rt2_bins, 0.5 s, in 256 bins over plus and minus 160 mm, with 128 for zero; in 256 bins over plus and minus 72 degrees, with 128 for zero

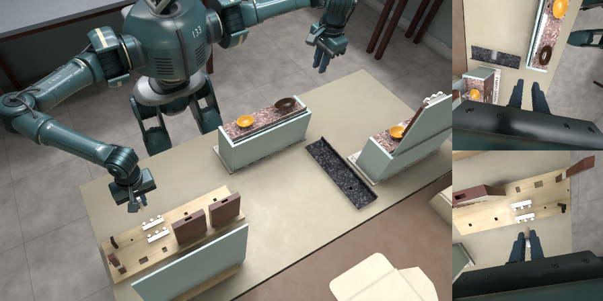R 462 -301 178, 1 0 -100, 0 -100 0, 11. L 398 342 380, 0 -1 -100, -100 0 0, 18. Base. Camera 967 -293 1039, -52 28 -81, 48 88 0

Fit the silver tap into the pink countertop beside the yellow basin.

0 109 212 186 128 128 128 239 128 128 128 128 128 128 213 128 128 128
